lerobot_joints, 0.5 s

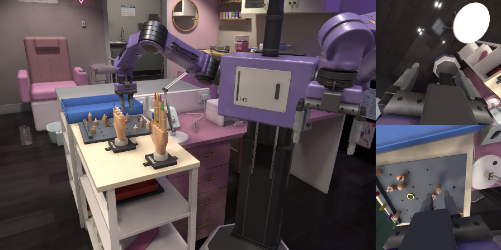R joints 121 15 -83 114 88 -77 20, 164 -623 86, 0 1 -100, -86 51 0, 30. L joints 152 36 34 96 -16 -95 60, 504 248 245, 0 0 -100, 0 -100 0, 94. Torso joints 734. Base. Camera 1115 268 475, -81 -47 -35, -51 86 2
{"right_j1.pos": 121.1, "right_j2.pos": 15.0, "right_j3.pos": -82.7, "right_j4.pos": 114.4, "right_j5.pos": 88.3, "right_j6.pos": -76.9, "right_j7.pos": 20.1, "right_grip.pos": 32, "left_j1.pos": 151.5, "left_j2.pos": 35.8, "left_j3.pos": 33.9, "left_j4.pos": 95.7, "left_j5.pos": -16.0, "left_j6.pos": -95.3, "left_j7.pos": 59.9, "left_grip.pos": 100, "t1.pos": 734.0, "forward.pos": 0.0, "left.pos": 0.0, "turn_left.pos": 0.0}

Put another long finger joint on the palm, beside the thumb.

{"right_j1.pos": 119.9, "right_j2.pos": 16.5, "right_j3.pos": -79.9, "right_j4.pos": 115.0, "right_j5.pos": 90.3, "right_j6.pos": -73.2, "right_j7.pos": 17.4, "right_grip.pos": 32, "left_j1.pos": 151.5, "left_j2.pos": 35.7, "left_j3.pos": 33.9, "left_j4.pos": 95.7, "left_j5.pos": -16.0, "left_j6.pos": -95.3, "left_j7.pos": 59.9, "left_grip.pos": 100, "t1.pos": 733.9, "forward.pos": 0.0, "left.pos": 0.0, "turn_left.pos": 0.0}
